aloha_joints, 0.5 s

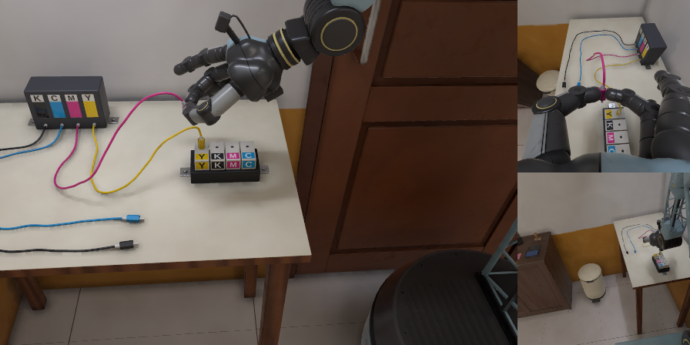R joints 8 36 -2 127 -11 -38 99, 780 -100 180, 82 -4 -58, -8 -100 -5, 5, tips 0 -17 159, 30 94 176, 0 12 161, -30 95 176. Torso joints 531. Base. Camera 744 563 634, -10 -73 -67, -99 9 5
[0.146, 0.629, -0.038, 2.221, -0.191, -0.669, 1.726, 0.03, 0.000, -0.017, 0.159, 0.030, 0.094, 0.176, 0.000, 0.012, 0.161, -0.030, 0.095, 0.176, 0.531, 0.000, 0.000, 0.000]

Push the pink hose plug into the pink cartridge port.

[0.257, 0.826, -0.061, 2.375, -0.291, -1.387, 1.644, 0.00, 0.000, 0.003, 0.145, 0.030, 0.095, 0.176, 0.000, -0.018, 0.138, -0.030, 0.096, 0.176, 0.530, 0.000, 0.000, 0.000]
